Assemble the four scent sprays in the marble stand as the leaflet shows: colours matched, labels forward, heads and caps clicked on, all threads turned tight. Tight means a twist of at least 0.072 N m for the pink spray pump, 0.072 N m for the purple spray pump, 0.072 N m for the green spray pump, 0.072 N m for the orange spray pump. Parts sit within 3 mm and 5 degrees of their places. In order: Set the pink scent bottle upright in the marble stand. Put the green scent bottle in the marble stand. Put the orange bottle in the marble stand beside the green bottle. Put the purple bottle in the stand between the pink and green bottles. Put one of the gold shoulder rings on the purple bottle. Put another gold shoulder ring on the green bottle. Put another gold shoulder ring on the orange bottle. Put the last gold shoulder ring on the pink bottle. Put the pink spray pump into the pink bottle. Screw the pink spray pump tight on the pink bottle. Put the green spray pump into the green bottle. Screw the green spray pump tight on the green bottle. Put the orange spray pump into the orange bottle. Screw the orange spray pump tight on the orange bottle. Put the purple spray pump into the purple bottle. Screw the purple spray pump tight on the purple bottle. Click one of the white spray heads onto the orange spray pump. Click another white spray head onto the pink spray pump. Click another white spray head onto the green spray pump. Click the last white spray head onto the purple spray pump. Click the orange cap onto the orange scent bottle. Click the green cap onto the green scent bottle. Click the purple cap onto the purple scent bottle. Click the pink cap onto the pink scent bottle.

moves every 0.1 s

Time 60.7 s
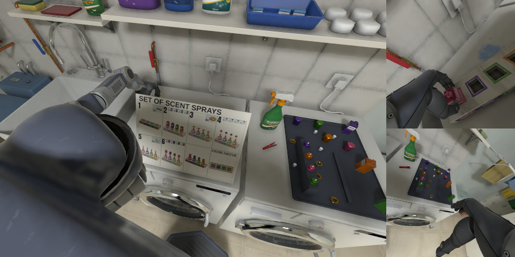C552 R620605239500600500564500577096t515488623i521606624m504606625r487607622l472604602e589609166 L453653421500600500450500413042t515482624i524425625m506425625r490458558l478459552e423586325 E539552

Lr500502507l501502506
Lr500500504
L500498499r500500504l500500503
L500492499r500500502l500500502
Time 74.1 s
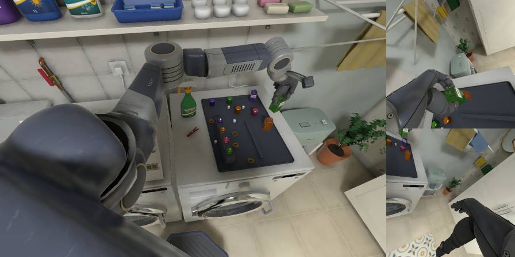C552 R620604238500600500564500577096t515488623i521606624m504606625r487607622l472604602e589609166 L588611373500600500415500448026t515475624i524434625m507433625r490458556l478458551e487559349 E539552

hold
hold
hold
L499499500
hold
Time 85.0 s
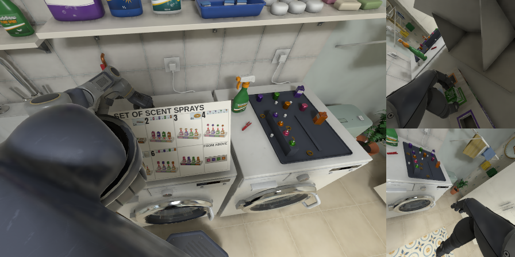C552 R620605239500600500564500577096t515488623i521606624m504606625r487607622l472604602e589609166 L451652389500600500401500514032t515478624i525431625m506431625r490457556l478458551e419578325 E539552

Lt500507500i500491500m500491500r500500503l500501501
Lt500505500i499493500m500493500r500502506l501502505
Lr501504505l500501504
Lr500502505l500501503
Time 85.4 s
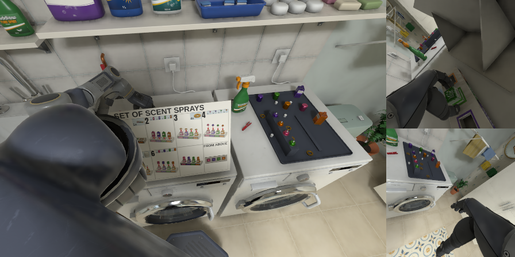C552 R620604239500600500564500577096t515488623i521606624m504606625r487607622l472604602e589609166 L451652389500600500401500514046t515484624i524423625m506423625r490459561l478460555e419578325 E539552

L500498499r500499503l500500502
L500492499r500499503e498493501
L501484499r500500502l501500502e496489500
L506476498500499500500e493487496
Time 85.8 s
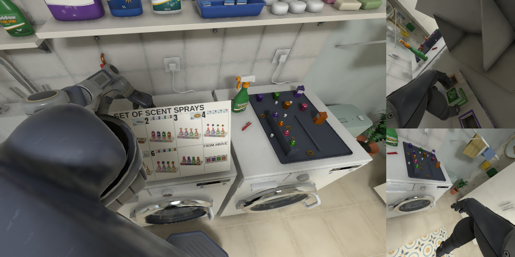C552 R620604239500600500564500577096t515488623i521606624m504606625r487607622l472604602e589609166 L451649389500600500401500514047t515484624i524423625m506423625r490459565l478460557e418575325 E539552

L514473497500498500500r500501501l500500502e493486497
L529473497500496500500l500500502e494486496
L544476497500494500500e497487499
L551481496500492500500e500488503
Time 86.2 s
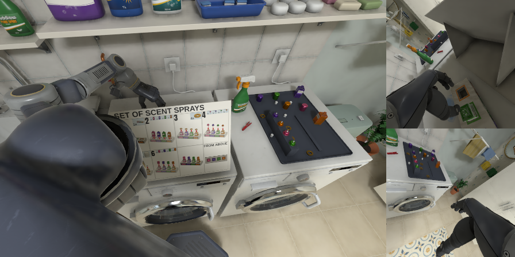C552 R620604239500600500564500577096t515488623i521606624m504606625r487607622l472604602e590609166 L463638388500600500400500508047t515484624i524423625m506423625r490460566l478461559e415569324 E539552

L553484496500492499500e503489506
L553486496500492499500
L553487496500492500500
L553488496501492500500e514489516
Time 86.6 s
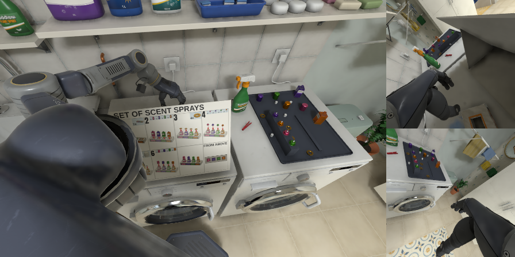C552 R620604239500600500564500577096t515488623i521606624m504606625r487607622l472604602e590608166 L486632387499600500400499496047t515484624i524423625m506423625r490460566l478461559e418564327 E539552

L554489496501492499500e517487518
L554489496500492499500e520486519
L554490495500492499500e525485521
L553490495501492500500e528483521
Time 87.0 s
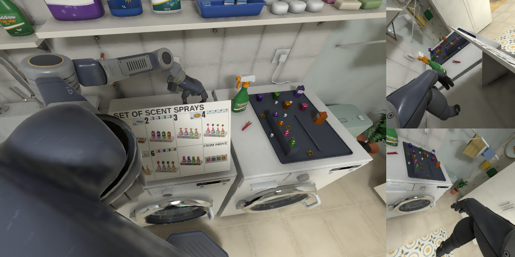C552 R620604239500600500564500577096t515488623i521606624m504606625r487607622l472604602e590608166 L510627385500600500401500484047t515484624i524423625m506423625r490460566l478461559e427557336 E539552

L553490495501492500500e531482520
L553490494500493499500e536482520
L553490492500494499500e539481518
L553489489500494500500e541479515
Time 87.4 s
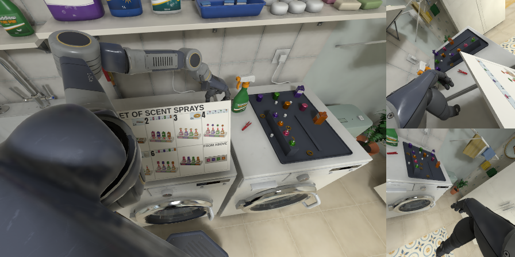C552 R620604239500600500564500577096t515488623i521606624m504606625r487607622l472604602e589609166 L534624383500600500404500474047t515484624i524423625m506423625r490460566l478461559e442549344 E539552

L552489486501495500500e543479512
L551488483501496499500e542480508
L549488480e543482505
L546488475e541483502
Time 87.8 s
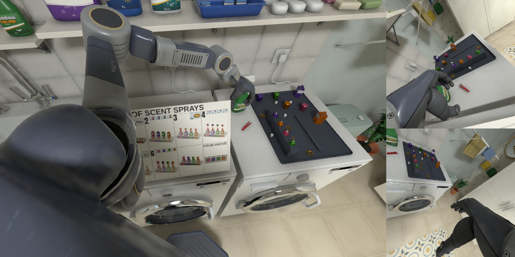C552 R620604239500600500564500577096t515488623i521606624m504606625r487607622l472604602e589608166 L556619375500600500405500468047t515484624i524423625m506423625r490460566l478461559e461540348 E539552

L544487471500501500500e539486500
L540487466500504500500e535488498
L535487461500506500500e531489496
L530487457500508500500e525492496
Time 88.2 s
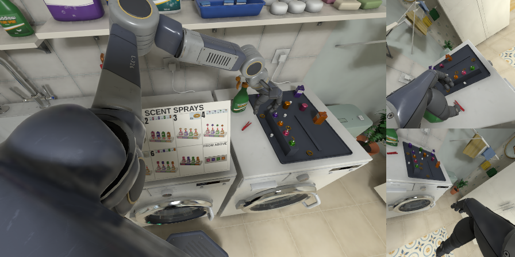C552 R620605239500600500564500577096t515488623i521606624m504606625r487607622l472604602e589609166 L574614361500600500404500473047t515484624i524423625m506423625r490460566l478461559e476534347 E539552

L525487453500510500500e521494496
L518488450500513499500e514499498
L512489449500514499500e509504500
L507490454500513500500
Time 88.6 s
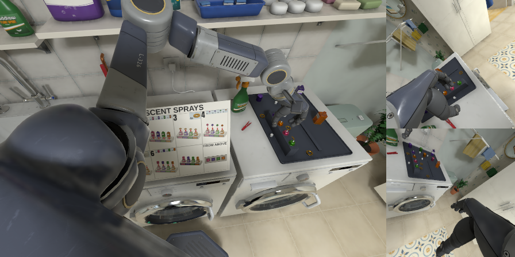C552 R620604239500600500564500577096t515488623i521606624m504606625r487607622l472604602e589609166 L583608340500600500400500491047t515484624i524423625m506423625r490460566l478461559e483533345 E539552

L503491461500512500500
L500493470500509500500
L499496479499506500500
L499497489499504500500
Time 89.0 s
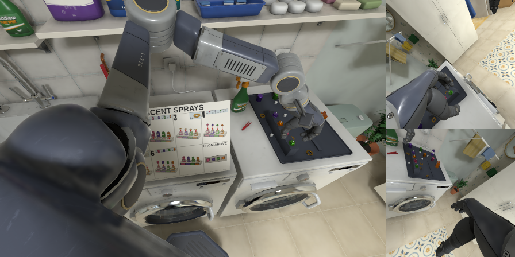C552 R620604239500600500564500577096t515488623i521606624m504606625r487607622l472604602e589609166 L584606326500600500400500505047t515484624i524423625m506423625r490460566l478461559e485532345 E539552

hold
hold
hold
L499500500
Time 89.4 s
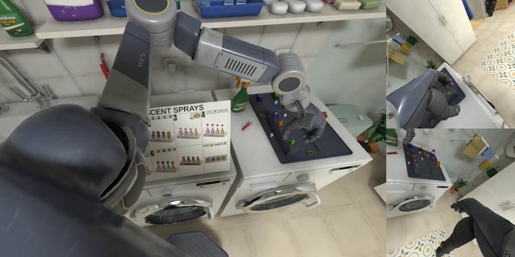C552 R620604239500600500564500577096t515488623i521606624m504606625r487607622l472604602e589609166 L584605325500600500400500506047t515484624i524423625m506423625r490460566l478461559e485533345 E539552

hold
hold
Le498513505
Le496523508
Le497523507
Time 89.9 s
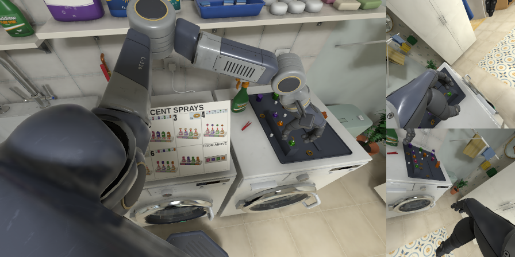C552 R620605239500600500564500577096t515488623i521606624m504606625r487607622l472604602e589609166 L584606325500600500400500506047t515484624i524423625m506423625r490460566l478461559e484538347 E539552

hold
hold
hold
hold
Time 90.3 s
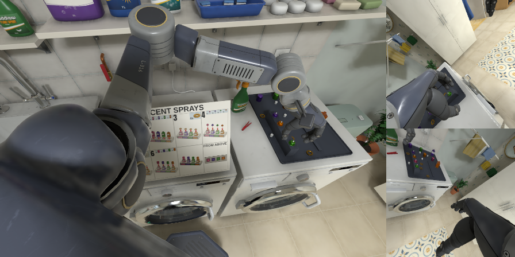C552 R620604239500600500564500577096t515488623i521606624m504606625r487607622l472604602e589609166 L584606325500600500400500506047t515484624i524423625m506423625r490460566l478461559e484541348 E539552

B505496497
B515487493
B526478488
B535470483
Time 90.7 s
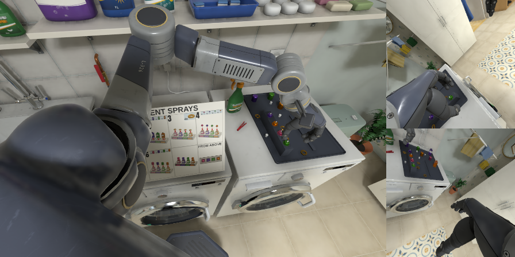C552 R621604239501600500564500577096t515488623i521606624m504606625r487607622l472604602e592609167 L585605326500600500400500506047t515484624i524423625m506423625r490460566l478461559e487541348 E539552

B542465479
B545462478
B544462479
B539466481
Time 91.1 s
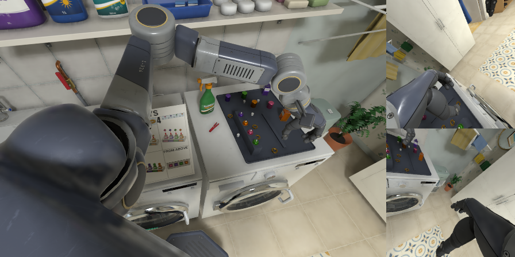C552 R620605239499600500564501577096t515488623i521606624m504606625r487607622l472604602e588609166 L584606325499600499400499506047t515484624i524423625m506423625r490460566l478461559e483541347 E539552

B533472484
B524480488
B513489493
B506495497
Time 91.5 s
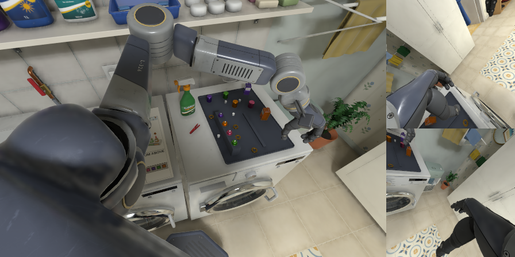C552 R619605238499600500564500577096t515488623i521606624m504606625r487607622l472604602e586609166 L583606325499600500400499506047t515484624i524423625m506423625r490460566l478461559e481540347 E539552

B511493495
B522486490
L505502501500500500500 B534478484
B543471480
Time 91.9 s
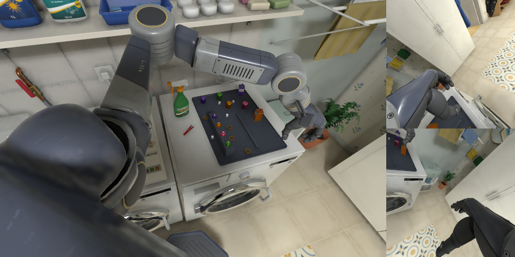C551 R621603239501600500564499577096t515488623i521606624m504606625r487607622l472604602e593609167 L585605326501600500400501506047t515484624i524423625m506423625r490460566l478461559e487541349 E539552

B548468478
B548467478
B545469479
B539474482
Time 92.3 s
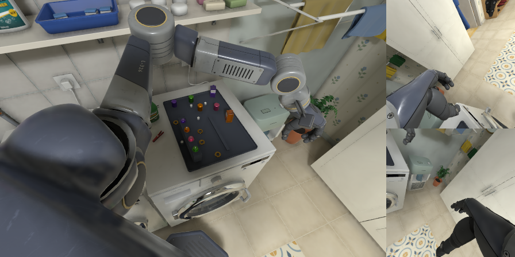C552 R620605238499600500564501577096t515488623i521606624m504606625r487607622l472604602e587609166 L584606325499600500400499506047t515484624i524423625m506423625r490460566l478461559e482541347 E539552

B531480486
B520487491
B509494496
B507497496
